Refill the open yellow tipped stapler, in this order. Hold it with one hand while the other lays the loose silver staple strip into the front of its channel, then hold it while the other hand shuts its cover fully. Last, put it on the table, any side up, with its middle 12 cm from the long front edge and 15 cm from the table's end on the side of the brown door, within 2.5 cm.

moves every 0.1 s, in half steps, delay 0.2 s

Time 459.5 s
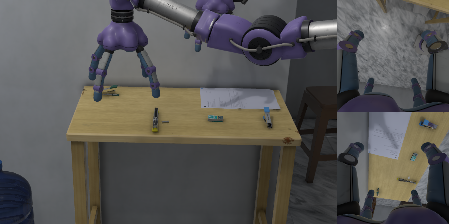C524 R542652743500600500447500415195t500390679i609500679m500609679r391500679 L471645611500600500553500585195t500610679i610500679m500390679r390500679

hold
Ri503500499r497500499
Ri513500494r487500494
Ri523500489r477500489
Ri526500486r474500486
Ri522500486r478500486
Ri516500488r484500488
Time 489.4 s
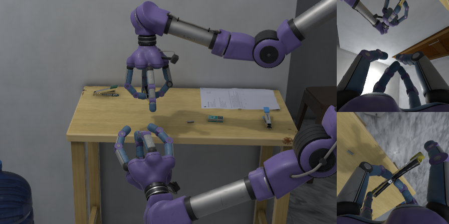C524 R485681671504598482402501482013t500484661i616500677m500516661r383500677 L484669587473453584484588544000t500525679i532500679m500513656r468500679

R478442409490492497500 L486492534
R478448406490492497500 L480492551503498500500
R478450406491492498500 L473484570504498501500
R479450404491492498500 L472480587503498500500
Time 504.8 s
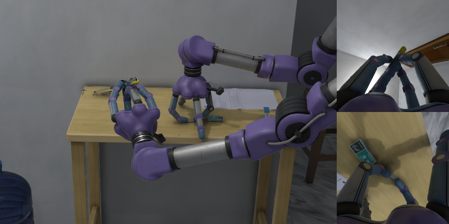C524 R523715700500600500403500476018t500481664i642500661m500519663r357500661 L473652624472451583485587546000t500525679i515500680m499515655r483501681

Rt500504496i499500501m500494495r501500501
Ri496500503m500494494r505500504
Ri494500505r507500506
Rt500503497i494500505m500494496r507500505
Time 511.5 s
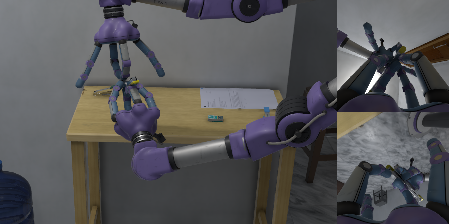C524 R468651634514596474533471410018t500482663i621500675m500519663r371500671 L473652624472451583485587546000t500525679i515500680m499515655r483501681

hold
hold
hold
Rt500502499m500497498r498500499
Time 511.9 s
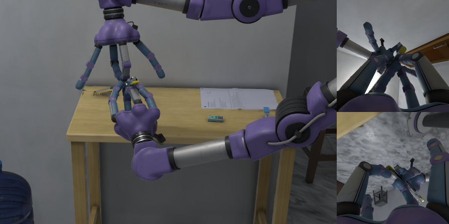C524 R468652634514596474533471410018t500482663i621500675m500519663r371500671 L473652624472451583485587546000t500525679i515500680m499515655r483500681

Rt500501500m500499500r499500500
Rt500498500m500502500
Rt500495500m500505500
hold
Rm500503500
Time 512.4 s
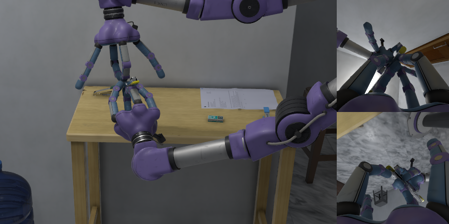C524 R468652634514596474533471410018t500481663i621500675m500519663r371500671 L473652624472451583485587546000t500525679i515500680m499515655r483500681

hold
hold
hold
hold
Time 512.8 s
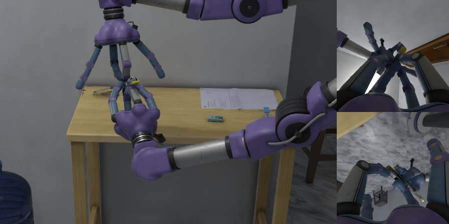C524 R468652634514596474533471410027t500477663i621500675m500524663r372500672 L473652624472451583485587546000t500525679i515500680m499515655r483500681

R500498500t500495500i511500494m500503500r492500494
R499496502i516500490r488500491
R498492503i516500489r491500493
R499488504t500500499i514500489r486500489
R499482504t500501500i511500492
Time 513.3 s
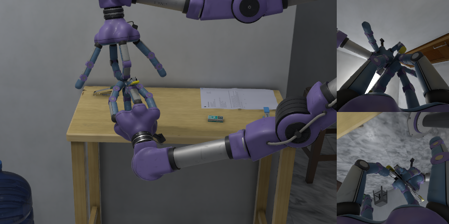C524 R468651634514596474533471410033t500473663i629500670m500525663r369500670 L473652624472451583485587546000t500525679i515500680m499515655r483500681

R498480503500502500500
R498482499501508498500i504500497
R501484496504514495500r498500498
R503486487505520494500
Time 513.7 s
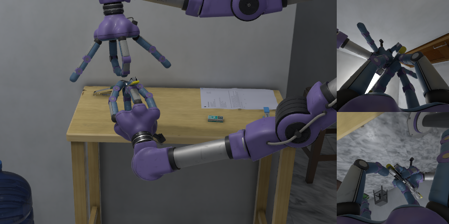C524 R468648635514596474533471410034t500473663i645500659m500526663r357500660 L473652624472451583485587546000t500525679i515500680m499515655r483500681

R505490481505526491500r499500499
R507494478505530491500r497500497
R509494476507534491500
R510494475507536491500
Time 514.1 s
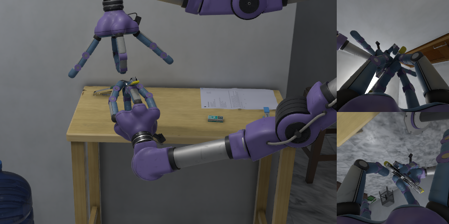C524 R468645633514596475518473406034t500473663i646500658m500526663r357500660 L473652624472451583485587546000t500525679i515500680m499515655r483500681

R508492473507536491500
R509494476506536489500
R510494475506536489500
R509494476507536491500
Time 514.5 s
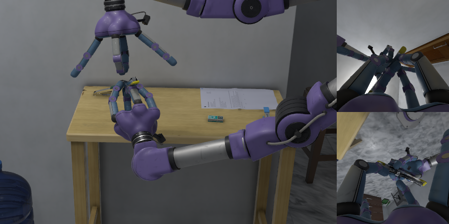C524 R470644628514596477491478403034t500473663i646500658m500526663r356500660 L473652624472451583485587546000t500525679i515500680m499515655r483500681

R509494476507536491500
R509492476506536492500
R509492476506536492500
R510494477506536492500
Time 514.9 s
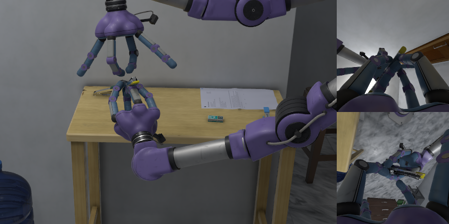C524 R472642622515596478464484408034t500473663i646500658m500526663r356500660 L473652624472451583485587546000t500525679i515500680m499515655r483500681

R510494477506536492500
R510494477506536492500
R509492479506536492500
R509492476506536492500
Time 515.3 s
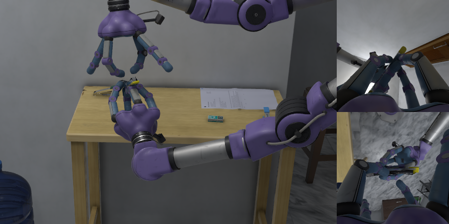C524 R474641618514597478439491421034t500473663i646500658m500526663r356500660 L473652624472451583485587546000t500525679i515500680m499515655r483500681

R510492477508536493500
R509494479508536493500
R508494481505534494500
R507492485504530495500
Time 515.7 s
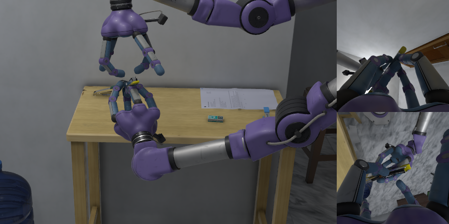C524 R476639613513597480420498440034t500473663i646500658m500526663r356500660 L473652624472451583485587546000t500525679i515500680m499515655r483500681

R506494487502524497500
R505496491502516497500
R502500494502508497500
hold
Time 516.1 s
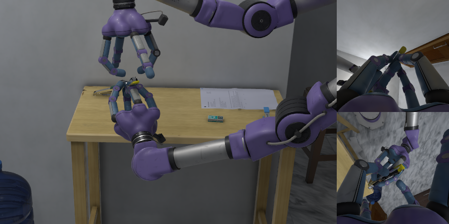C524 R477638609512597480408503460034t500473663i646500658m500526663r356500660 L473652624472451583485587546000t500525679i515500680m499515655r483500681

hold
hold
Rt500502499m500497498r498500498
R500504500t500505497i497500503m500492495r500500499 L500498500500502503500
R503510500500502500500t500502499i499500500m500497498r498500498 L500498500498502506500
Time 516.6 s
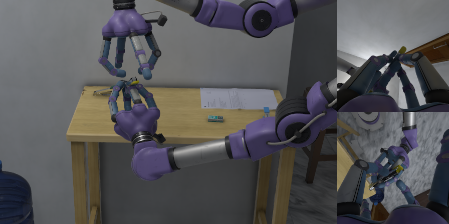C524 R478638608512597481407504463034t500473663i646500658m500526663r356500660 L473652624472451583485587546000t500525679i515500680m499515655r483500681

R502514497498502499500t500504497i497500503m500493496r500500499 L498500499498502506500
R504518495t500500501i501500499m500501501r495500496 L498500499498502506500
R504520495t500503499i496500503m500496499r498500498 L498500499
R504520495t500497502i502500498m500504503r494500494 L500498500499502502500
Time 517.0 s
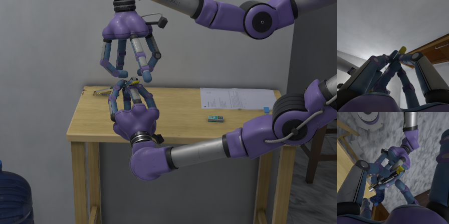C524 R478639608512597480407504464025t500477661i644500660m500521660r359500662 L473652624475451584483587546000t500525679i515500680m499515655r483500681

R502514497498500499500t500499502i505500496m500503503
R501512498i503500497m500504503r495500496
R501508498i504500496
L500500500
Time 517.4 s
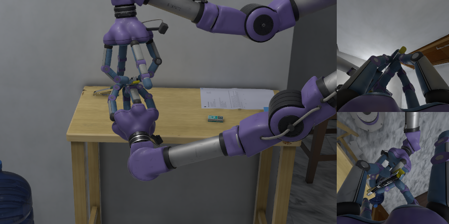C524 R479643607513597479407505464026t500476662i642500661m500522661r360500663 L473652624476451584482587545000t500525679i515500680m499515655r483500681

Rr496500496
hold
Rr497500497
Rt500505500m500495500r497500497
